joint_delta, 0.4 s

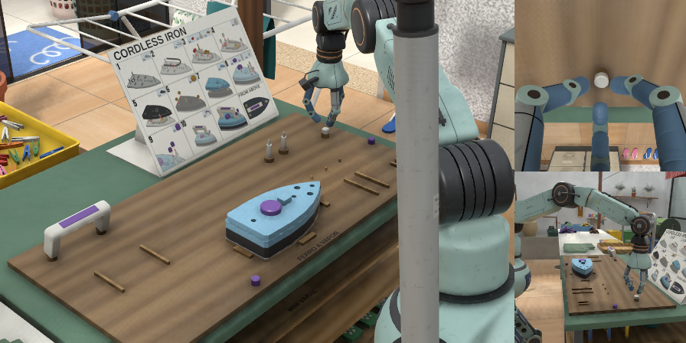R joints 36 57 50 5 67 -8, 528 -401 68, 0 1 -100, 86 -51 -1, 25, tips 0 -21 147, 18 10 147, -18 10 147. Torso joints 281. Base. Camera -476 990 912, 57 -65 -50, -75 -66 0

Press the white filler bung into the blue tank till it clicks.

R497524495500480500501t500500500i500500500m500500500
